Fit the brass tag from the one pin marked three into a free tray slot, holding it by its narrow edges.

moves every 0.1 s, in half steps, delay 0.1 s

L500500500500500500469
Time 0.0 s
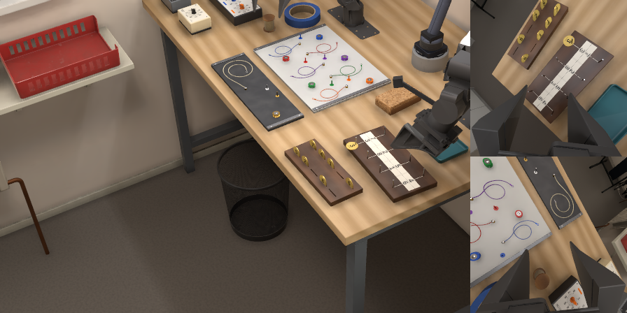C542 R497812741471585457407463490075 L571814595451587500558532575075

L496500505494510498500
L492502514486528492500
L485502522477548486500
L480502527471564481500
L480502528467574480500
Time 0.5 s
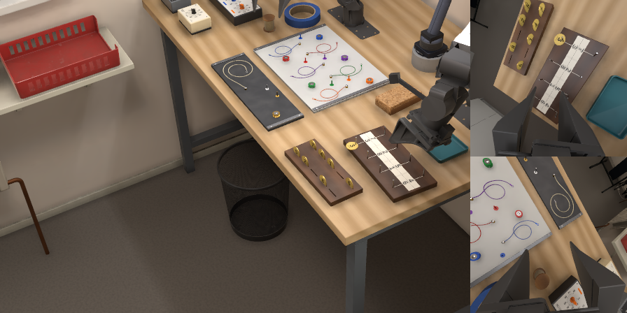C542 R497812741471585457407463490075 L569815599458591501579536550044

L481502529465578479500
L484504528467578480500
L482504527470580479500
L483504525472578480500
L484504524472580480500
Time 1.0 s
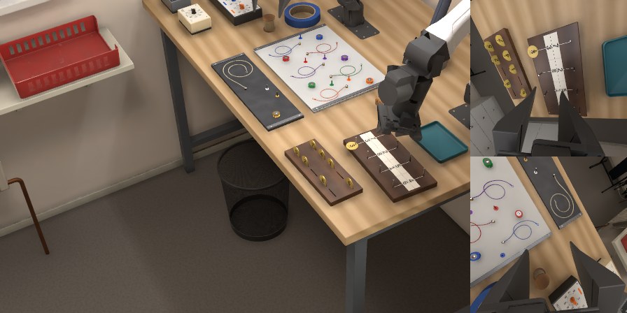C542 R497812741471585457407463490075 L564816606474597498595525479044

L486504523472582478500
L485504520472580478500
L483506519474580479500
L484506517474580479500
L483506515475582477500
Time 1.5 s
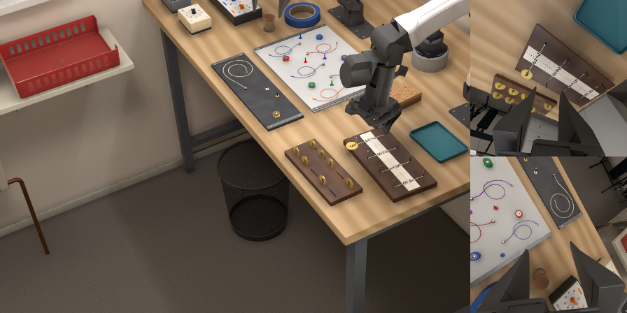C542 R497812741471585457407463490075 L561817611487598488560498420044

L483504515476582475500
L484504513478580476500
L486506514478580476500
L484506513477580473500
L482506512477580473500
